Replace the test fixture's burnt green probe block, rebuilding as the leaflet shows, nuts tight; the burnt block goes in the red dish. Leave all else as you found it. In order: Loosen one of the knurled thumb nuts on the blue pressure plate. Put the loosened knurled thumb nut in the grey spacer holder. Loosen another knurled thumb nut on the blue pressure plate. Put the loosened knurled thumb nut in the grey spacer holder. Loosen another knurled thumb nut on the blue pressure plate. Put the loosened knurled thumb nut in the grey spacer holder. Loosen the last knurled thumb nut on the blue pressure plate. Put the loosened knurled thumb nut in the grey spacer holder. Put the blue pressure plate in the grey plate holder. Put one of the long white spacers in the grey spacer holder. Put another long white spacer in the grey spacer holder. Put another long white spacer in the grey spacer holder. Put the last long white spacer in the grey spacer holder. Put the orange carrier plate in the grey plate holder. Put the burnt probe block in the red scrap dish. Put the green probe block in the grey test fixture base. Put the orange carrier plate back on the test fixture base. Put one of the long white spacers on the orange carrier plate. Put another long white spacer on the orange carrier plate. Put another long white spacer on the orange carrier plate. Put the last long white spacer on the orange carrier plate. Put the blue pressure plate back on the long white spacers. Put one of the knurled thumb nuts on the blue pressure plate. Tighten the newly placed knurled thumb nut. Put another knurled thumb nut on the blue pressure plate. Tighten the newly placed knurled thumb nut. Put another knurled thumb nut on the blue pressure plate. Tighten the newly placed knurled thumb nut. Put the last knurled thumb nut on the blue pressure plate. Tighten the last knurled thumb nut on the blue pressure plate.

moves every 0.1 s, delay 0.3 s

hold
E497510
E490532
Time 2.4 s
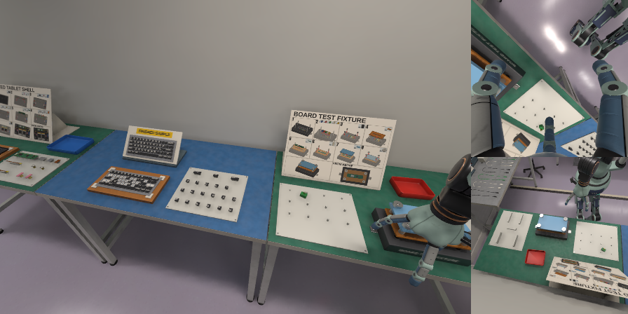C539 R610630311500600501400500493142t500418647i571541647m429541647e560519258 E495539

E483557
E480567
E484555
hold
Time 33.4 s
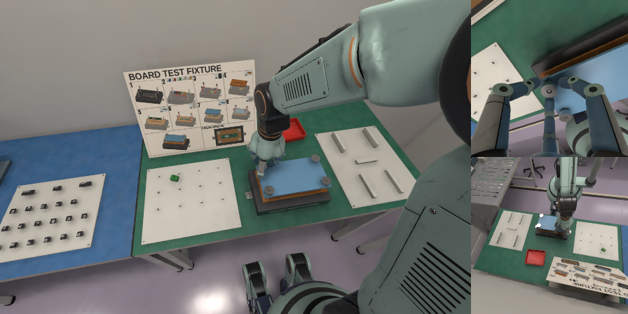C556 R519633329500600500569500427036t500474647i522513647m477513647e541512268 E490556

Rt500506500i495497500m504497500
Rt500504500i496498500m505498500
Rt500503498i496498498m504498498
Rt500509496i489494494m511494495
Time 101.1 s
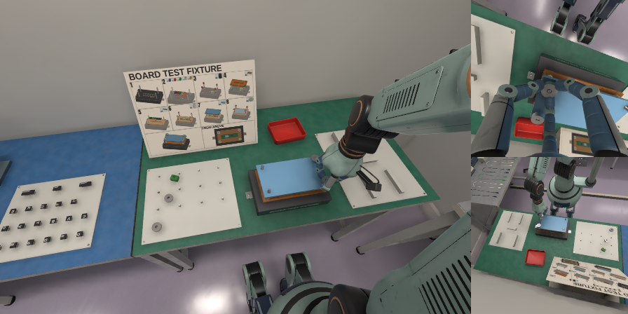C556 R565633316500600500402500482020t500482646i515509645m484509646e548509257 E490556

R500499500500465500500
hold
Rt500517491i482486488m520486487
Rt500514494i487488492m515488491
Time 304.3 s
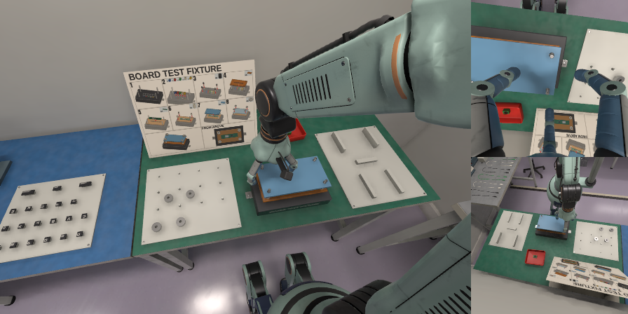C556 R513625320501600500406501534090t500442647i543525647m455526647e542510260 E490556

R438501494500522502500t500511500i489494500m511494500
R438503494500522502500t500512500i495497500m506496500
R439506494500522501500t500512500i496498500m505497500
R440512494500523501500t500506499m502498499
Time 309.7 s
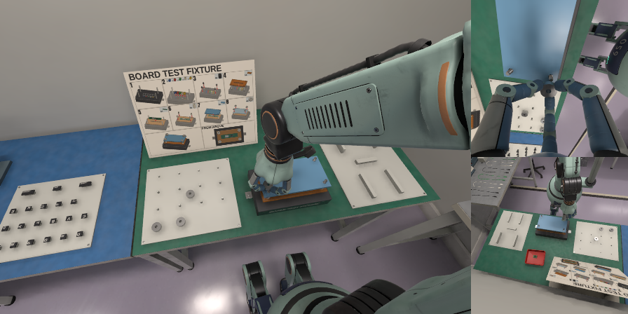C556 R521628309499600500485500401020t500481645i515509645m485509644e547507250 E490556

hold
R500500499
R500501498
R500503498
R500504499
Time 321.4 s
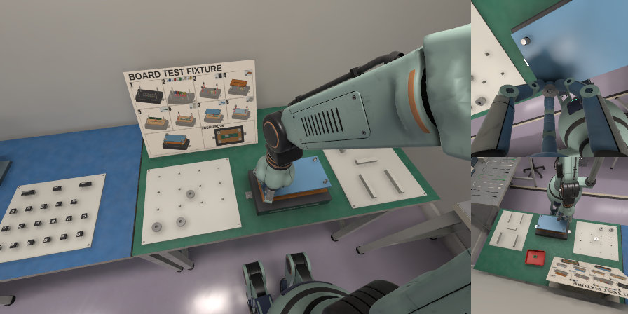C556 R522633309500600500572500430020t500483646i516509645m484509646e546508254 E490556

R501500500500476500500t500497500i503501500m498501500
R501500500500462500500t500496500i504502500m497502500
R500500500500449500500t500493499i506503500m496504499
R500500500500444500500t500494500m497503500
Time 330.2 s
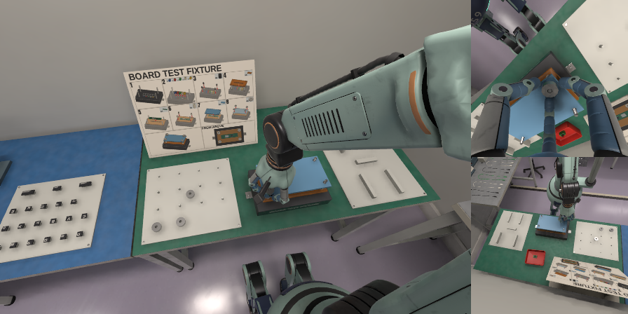C556 R522633309500600500444500583035t500475646i522513647m478513646e546508254 E490556

R500500500499443500500
R500500500500443501500
R500500500500443501500
R500500500500444500500
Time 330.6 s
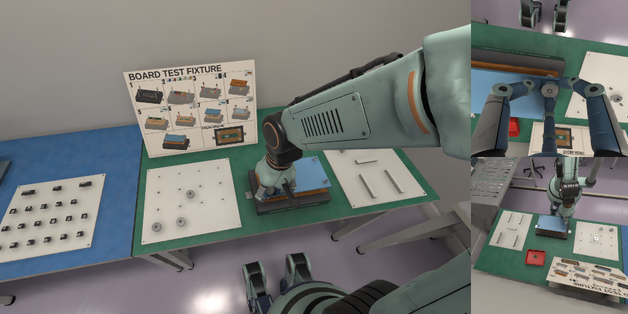C556 R522633309500600500400500501035t500475646i522513647m478513646e546508254 E490556

R500500500500443500500
R500500500500444500500
R500500500500448500500
R500500500500467501500
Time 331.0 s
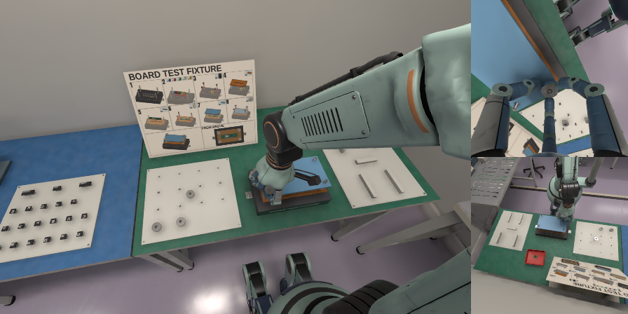C556 R522633309500600500435500424035t500475646i522513647m478513646e546508254 E490556

R500500500500488501500
R500500500500498500500
hold
Rt500504500i496498500m503498500
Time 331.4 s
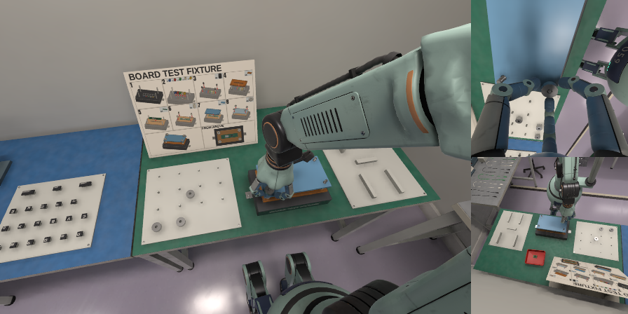C556 R522633309500600500490500401035t500475646i522513647m478513646e546508254 E490556

hold
Rt500504500i496498500m503498500
Rt500504500i496498500m503498500
Rt500504500i496498500m503498500
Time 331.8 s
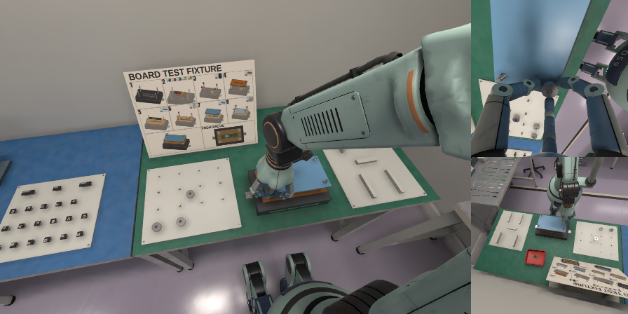C556 R522633309500600500491500400034t500475646i522512647m478512646e546508254 E490556

Rt500504500m503498500
Rt500502499i496498498m503499499
Rt500509496i487493493m511494494
Rt500515492i479488488m519489489
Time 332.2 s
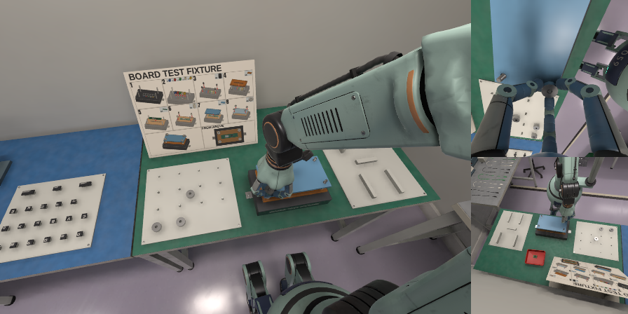C556 R522633309500600500490500400024t500480647i518510647m482510646e546508254 E490556

Rt500517491i477487486m521488487
R500500500500504500500t500513493i482490489m517490490
R500499500500525500500t500513494i482491490
R499499500500547500500
R499500500500557499500t500514493i481491489m518489490
R500500500500559499500t500516492i478489487m520488488
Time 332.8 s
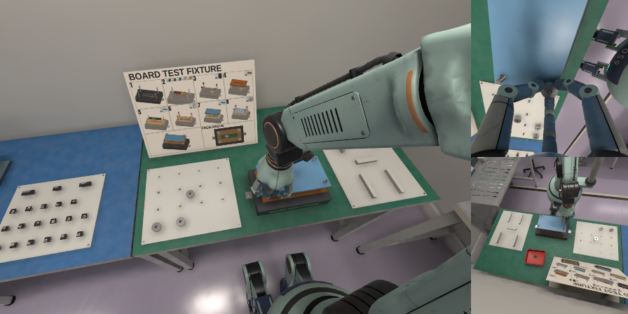C556 R522633309500600500483500401020t500482646i516508646m483510645e546508254 E490556

R500499500500560500500t500518491i476488485m522486486
R500499500501560500500t500519490i474488484m524486485
R500500501500560499500
R499499501500560499500
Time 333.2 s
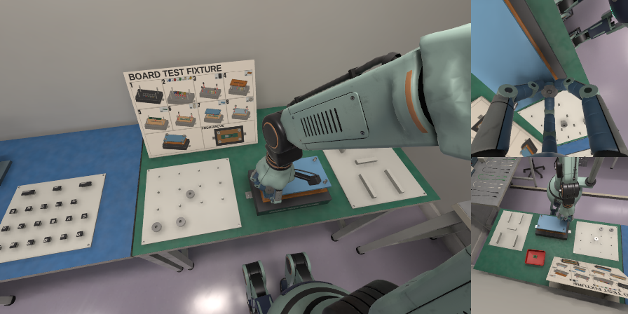C556 R522633309500600500409500457020t500482646i516508646m484509645e546508254 E490556

R500499501500559500500
R500499501501560500500
R500499501500560500500m523485485
R500499501500559500500
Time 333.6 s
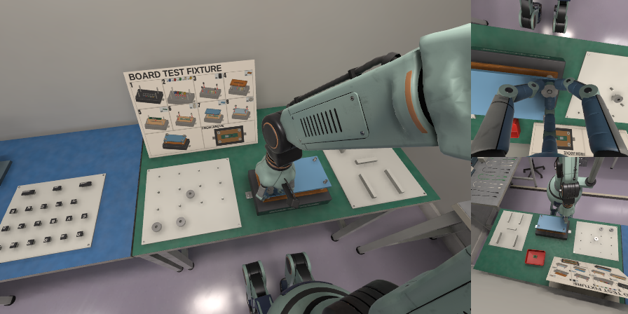C556 R522633309500600500410500544020t500483646i516508646m484510645e546508254 E490556

R500499501500559499500
R500499501500559499500
R501499501500559500500
R501499501501560500500i474489484m523485485
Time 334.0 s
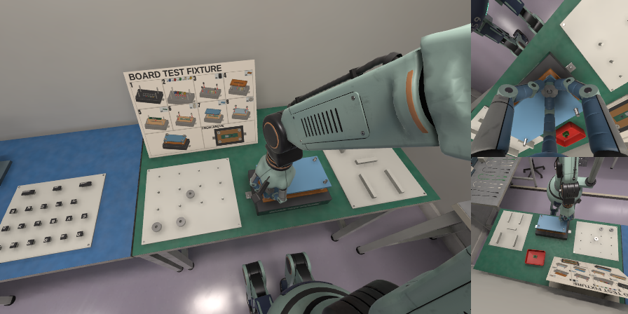C556 R522633309500600500479500598020t500483646i516508646m484509645e546508254 E490556

R501500500501560499500
R501499500500559499500
R501499500500560500500
R501500500500560500500
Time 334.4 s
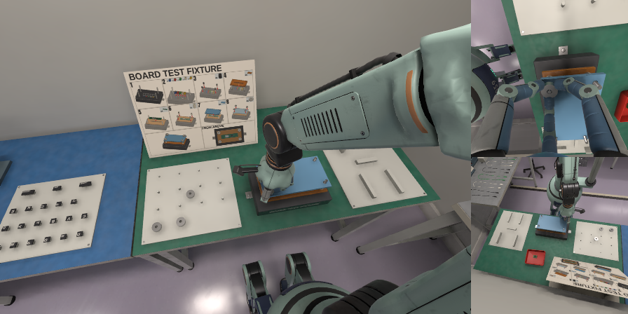C556 R522634309500600500554500584020t500482646i516508646m484509645e546508254 E490556

R501499500500559499500
R501499500500559499500
R501500499500560500500
R501499499500556500500
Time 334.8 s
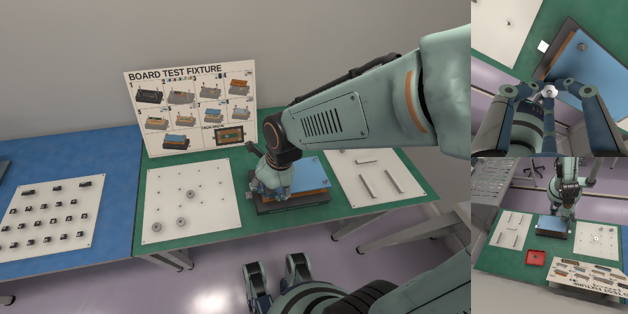C556 R522634309500600500599500510020t500482646i515508646m483509646e546508254 E490556

R500499499500534499500
R500500499500512499500
R500499499500502500500
hold
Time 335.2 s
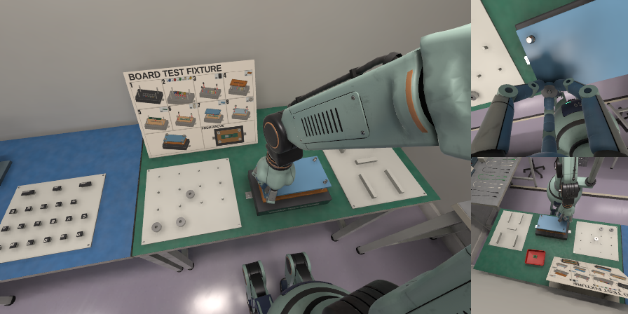C556 R522634309500600500575500434020t500482646i515508646m483509646e546508254 E490556

Rt500515493i480492489m519488489
R500500499500498500500t500505498i493497497m507496497
R500500499500496500500t500499500i501500500m499500500
R500499499500488500500t500497500i503501500m497502500
R500500500500477500500t500496500i504502500m496503500
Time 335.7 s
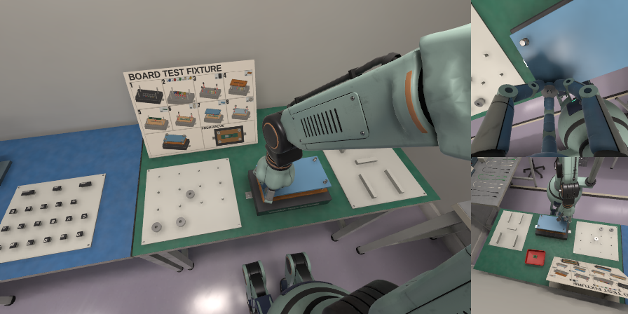C556 R522634309500600500572500430020t500482646i515509646m483509646e546508254 E490556

R500500500499462500500t500495500i505503500m495504500
R500500500499449500500t500495500m497502500
R500500500500444501500t500497500
R500500500500443501500i501501500
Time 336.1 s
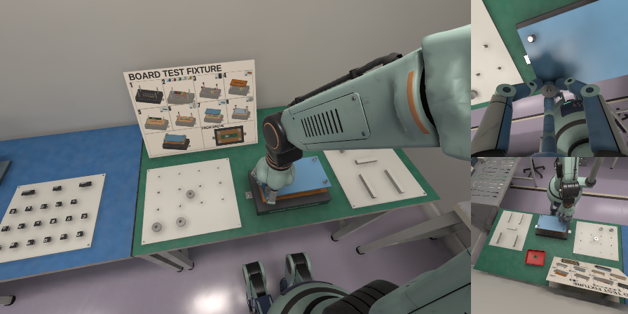C556 R522634309500600500587500451028t500478646i519510646m480511646e546508254 E490556

R500500500500442501500
R500500500500443500500
R500500500500444500500
R500500500499444500500
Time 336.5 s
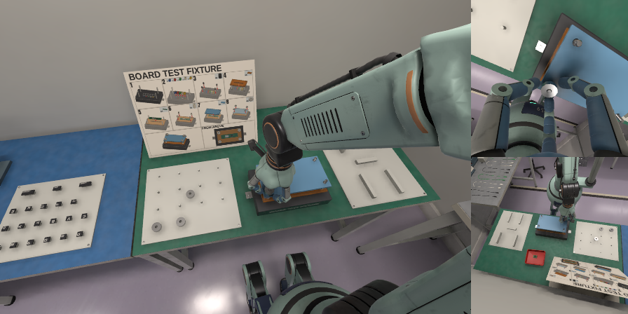C556 R522633309500600500594500533035t500474646i522512646m477512646e546508254 E490556

R500500500499442501500
R500500500500442501500
R500500500500443501500
R500500500500444500500
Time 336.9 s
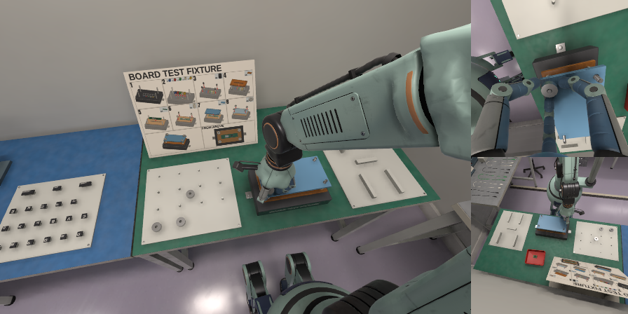C556 R522633309500600500537500593035t500474646i522513646m477512646e546508254 E490556

R500500501500444500500
R500500500500443500500
R500500500500444500500
R500500500500443500500
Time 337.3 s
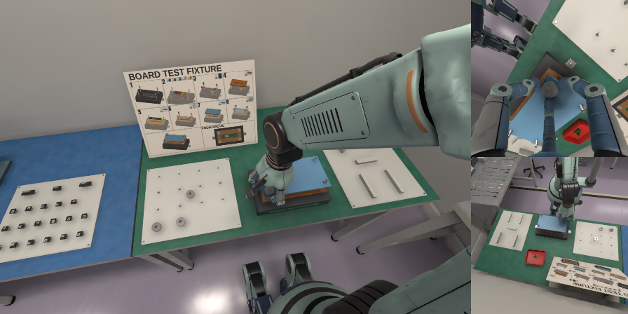C556 R522633309500600500463500593035t500474646i522513646m477512646e546508254 E490556

R500500500499443500500
R500500500499443500500
R500500500500443501500
R500500500500444501500
